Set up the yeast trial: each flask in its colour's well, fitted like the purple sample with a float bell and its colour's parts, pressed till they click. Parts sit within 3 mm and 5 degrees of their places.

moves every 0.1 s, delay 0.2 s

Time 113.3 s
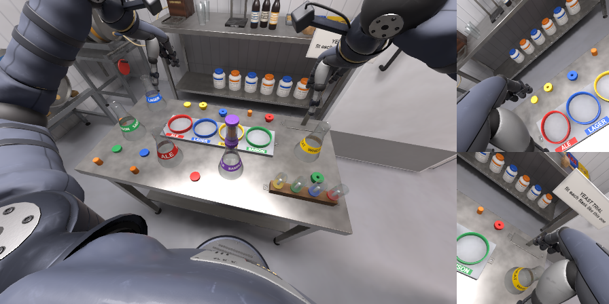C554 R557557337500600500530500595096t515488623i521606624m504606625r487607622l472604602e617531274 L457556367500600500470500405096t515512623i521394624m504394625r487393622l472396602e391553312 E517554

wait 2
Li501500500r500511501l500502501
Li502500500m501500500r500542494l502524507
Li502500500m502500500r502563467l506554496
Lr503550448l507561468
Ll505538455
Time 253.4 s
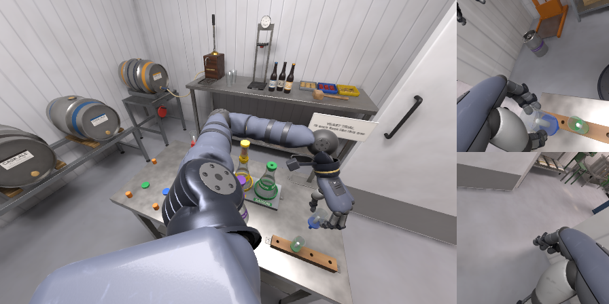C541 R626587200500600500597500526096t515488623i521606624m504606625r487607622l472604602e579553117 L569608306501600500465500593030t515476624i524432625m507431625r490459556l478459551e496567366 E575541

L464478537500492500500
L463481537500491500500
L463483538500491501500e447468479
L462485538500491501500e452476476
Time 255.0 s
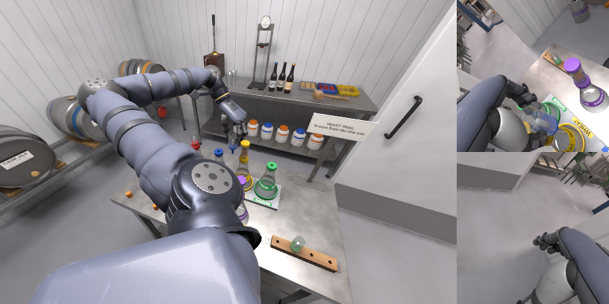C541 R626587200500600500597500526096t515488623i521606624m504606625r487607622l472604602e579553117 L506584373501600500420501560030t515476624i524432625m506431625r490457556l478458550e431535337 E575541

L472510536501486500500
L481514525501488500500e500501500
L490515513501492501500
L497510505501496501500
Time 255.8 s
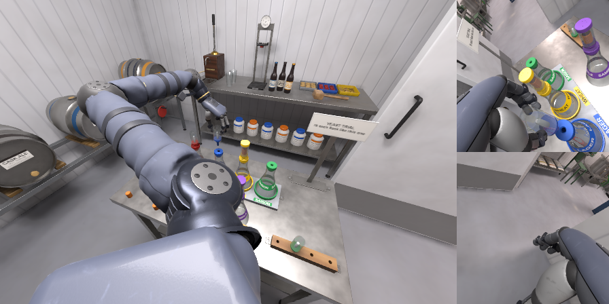C541 R626587200500600500597500526096t515488623i521606624m504606625r487607622l472604602e579553117 L491590391500600500407500537030t515476624i524432625m506431625r490457556l478458550e430536337 E575541

L502514499t500487497m500507498
L502516500499500500500t501486497i499507498
L501516500t501484496i499508498m500508497
L500513500t501483495m500509497
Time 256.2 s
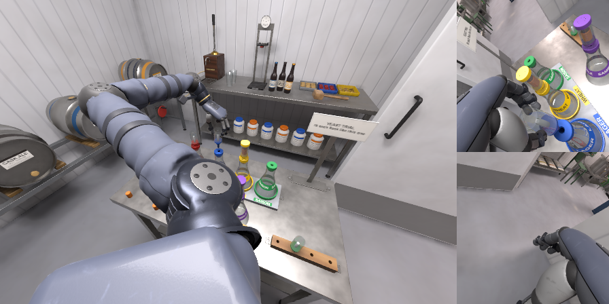C541 R626587200500600500597500526096t515488623i521606624m504606625r487607622l472604602e579553117 L492594391500600500407500537030t515476624i524432625m506431625r490457556l478458550e430537337 E575541

L499511500
L499510500
L500511500t502478494i499511497m500511496l500500501
L500512500t504465487i498518495m500518493r500500501
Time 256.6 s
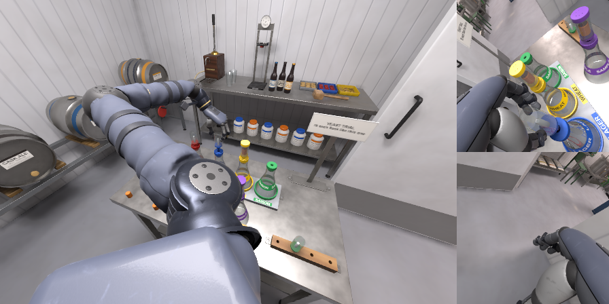C541 R626587200500600500597500526096t515488623i521606624m504606625r487607622l472604602e579553117 L492600391500600500407500537029t515476624i524432625m506431625r490457556l478458550e431539338 E575541

L500511499t505459482i497521493m499521491
L500509500t505458482i497522493m499522491
L500507500t505458481r500500499
L500508500i497522492
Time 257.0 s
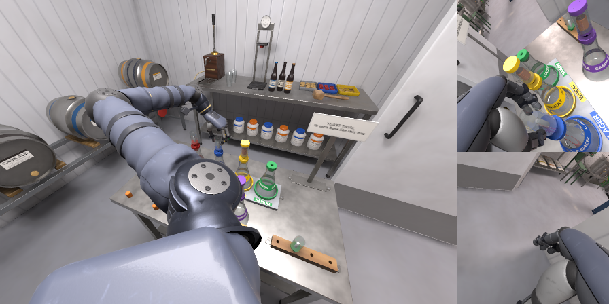C541 R626587200500600500597500526096t515488623i521606624m504606625r487607622l472604602e579553117 L491605391500600500407500537027t515475624i524433625m505432625r490457557l478458551e431541338 E575541

L500511501i496521492
L500514502
L500517502
L500518502
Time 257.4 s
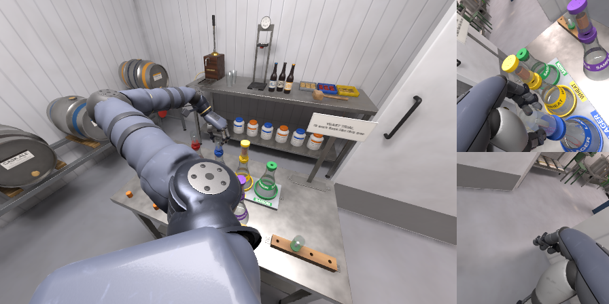C541 R626587201500600500597500526096t515488623i521606624m504606625r487607622l472604602e579553118 L492605392501600500407501537027t514475624i525434625m506432625r490457556l478458551e431541340 E575541

L499518502
hold
L499516503
L499512503
L499508502t504466488i497515496m500515495
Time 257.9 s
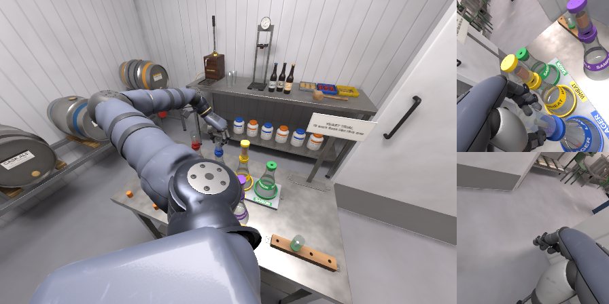C541 R626588201500600501597500526096t515488623i521606624m504606625r487607622l472604602e579553119 L492606392501600501407501537027t514476624i525435624m506433624r490457556l478458551e431542340 E575541

L500505502t501488498i499505499m500506499
L500503501t500501500i500499500m500499500
L499503501t500502500i500498500m500498500
Lt500502499i500497500m500497500
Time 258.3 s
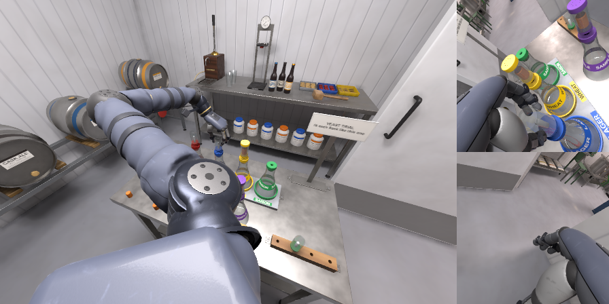C541 R626587200500600500597500526096t515488623i521606624m504606625r487607622l472604602e579553117 L492605391501600500407501537029t514477624i525434625m506433624r490457556l478458551e431542339 E575541

Lt500503500i500496500m500496500
L500500500t500506500i499492500m500491500r500500503l501502503
Lt501504500i499492500m500494500r500501504l500501503
Lt501502500i499496500m500497501r500502507l500501504
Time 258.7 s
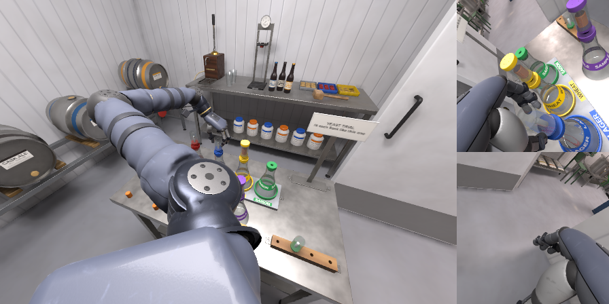C541 R626587200500600500597500526096t515488623i521606624m504606625r487607622l472604602e579553117 L491606391500600500407500537035t514480624i525431625m506429624r490457556l478458551e431542339 E575541

L500498500t501503500i500495500m500497501r500501504
L500491500t500504501i500495501m500496501r500499503
L500481500t500503500r500500502l500500502e500491498
L501473499501501500500
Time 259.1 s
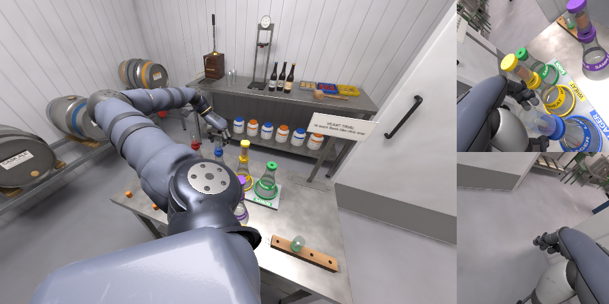C541 R626587200500600500597500526096t515488623i521606624m504606625r487607622l472604602e579553117 L492605391500600500407500537048t515485624i524422625m506422625r490459562l478460556e431541339 E575541

L502468497
L508468490500504500500r500501502l501501502
L516471482499507500500
L527481472500509500500
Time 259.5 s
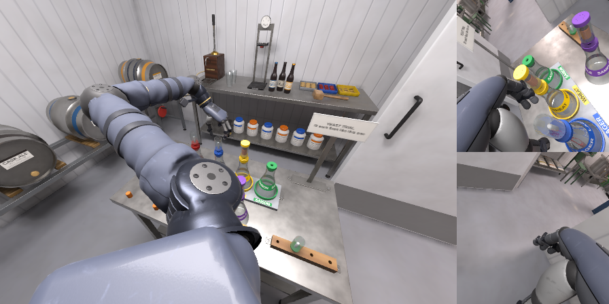C541 R626587200500600500597500526096t515488623i521606624m504606625r487607622l472604602e579553117 L492594390500600501408500539053t515487624i524419626m506419625r490459564l478460558e431538337 E575541

L535492463500510500500
L538502458500510500500e504494502
L538508458499510500500e506497506
L538514459499509500500e508502510
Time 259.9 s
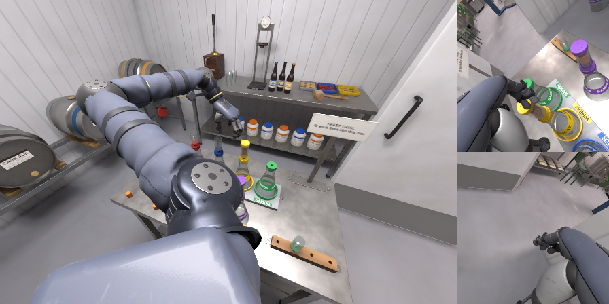C541 R626587200500600500597500526096t515488623i521606624m504606625r487607622l472604602e579553117 L504587377500600501414499551053t515487624i524419626m506419625r490460566l479461559e431536337 E575541

L538517460500509499500e511503513
L536520460500509499500
L535521460500509500500
L535522460500508500500
